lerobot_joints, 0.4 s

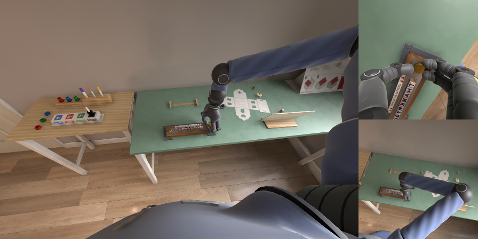R joints 101 48 -121 126 -68 -7 -33, 580 -258 829, 0 0 -100, -95 -30 0, 18, tips 0 -21 158, 15 18 159, -15 20 160. Torso joints 689. Base. Camera 131 -17 1498, 62 -8 -78, -14 -99 0
{"j1.pos": 101.5, "j2.pos": 48.1, "j3.pos": -120.5, "j4.pos": 126.3, "j5.pos": -68.0, "j6.pos": -6.6, "j7.pos": -32.9, "grip.pos": 12, "thumb_x.pos": 0.0, "thumb_y.pos": -21.5, "thumb_z.pos": 158.1, "index_x.pos": 15.2, "index_y.pos": 18.4, "index_z.pos": 159.5, "middle_x.pos": -15.2, "middle_y.pos": 20.1, "middle_z.pos": 160.3, "t1.pos": 688.6, "forward.pos": 0.0, "left.pos": 0.0, "turn_left.pos": 0.0}

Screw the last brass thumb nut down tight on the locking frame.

{"j1.pos": 103.2, "j2.pos": 47.2, "j3.pos": -122.9, "j4.pos": 126.4, "j5.pos": -66.3, "j6.pos": -6.2, "j7.pos": -72.6, "grip.pos": 10, "thumb_x.pos": 0.0, "thumb_y.pos": -20.6, "thumb_z.pos": 157.8, "index_x.pos": 15.2, "index_y.pos": 15.4, "index_z.pos": 160.4, "middle_x.pos": -15.2, "middle_y.pos": 16.1, "middle_z.pos": 160.3, "t1.pos": 687.3, "forward.pos": 0.0, "left.pos": 0.0, "turn_left.pos": 0.0}
